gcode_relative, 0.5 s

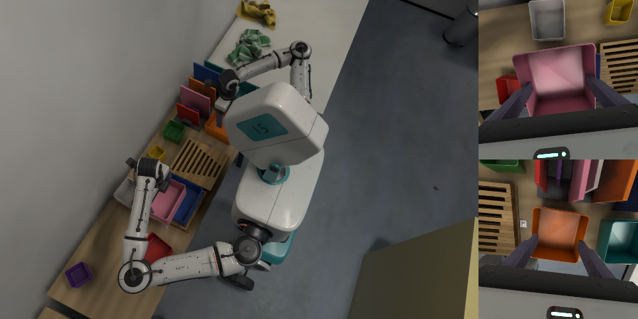R 350 -313 968, 0 0 -100, -8 -100 0, 91. L 410 150 1031, 0 0 -100, -1 -100 0, 120. Base. Camera 94 427 2172, 9 -43 -90, -91 -39 10

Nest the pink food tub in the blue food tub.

T2 G91 G1 X-33.0 Y-39.9 Z-5.9 A-0.1 B0.1 C-0.9 S127.7
